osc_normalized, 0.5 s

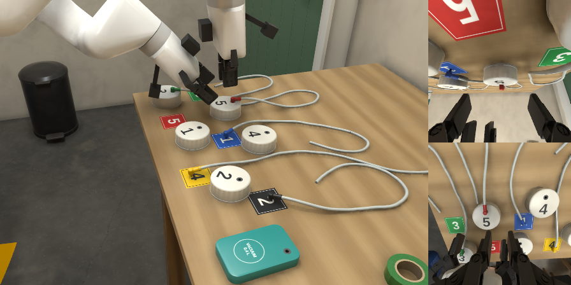R 713 -81 125, 7 -1 -100, -17 -98 0, 27. L 687 -36 73, 67 -23 -71, 33 95 0, 89. Camera 354 -819 503, 34 75 -57, 92 -40 2

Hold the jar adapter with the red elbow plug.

[-0.001, -0.004, 0.000, 0.000, 0.000, 0.000, 0.40, 0.067, -0.020, -0.080, 0.000, 0.001, 0.013, -0.99]
